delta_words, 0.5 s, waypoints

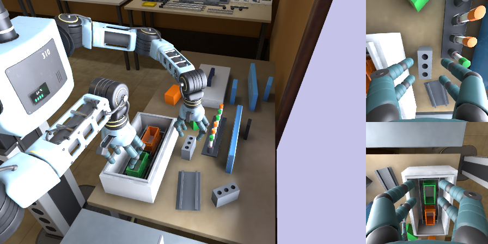R -168 545 460, 0 100 0, -96 0 27, 41, tips 19 -29 131, 19 29 131, -19 29 131, -19 -29 131. L 31 634 656, 0 100 0, 95 0 -32, 48, tips 19 32 131, 19 -32 131, -19 -32 131, -19 31 131. Base. Camera 735, 0 66 75, 100 0 0

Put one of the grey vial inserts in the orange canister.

R right 0i500500500m500500500r500500500 L right 2 down 44 tipaway 0 open 1t500499499i500500500m500500500r500500500
